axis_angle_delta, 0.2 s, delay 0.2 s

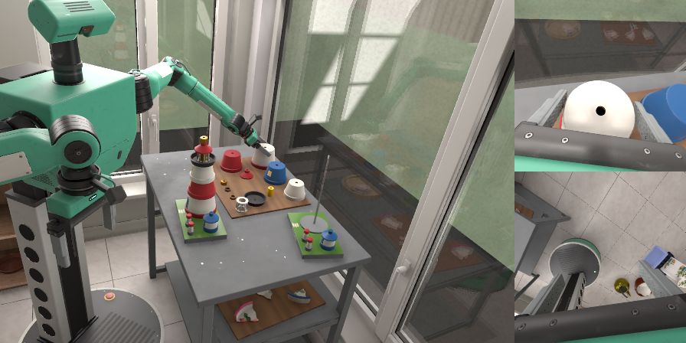R 413 -358 427, 0 0 -100, 0 -100 0, 110. L 375 850 91, 70 35 -62, 45 -89 0, 96. Base. Camera 874 -805 945, -27 83 -50, 93 36 11

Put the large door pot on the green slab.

right position: 0.0 0.1 0.0
left position: 0.2 -1.0 4.4; rotation: 0.51 -0.09 0.85 0.7; gripper: 8.7
base: 0.0 0.0 0.0
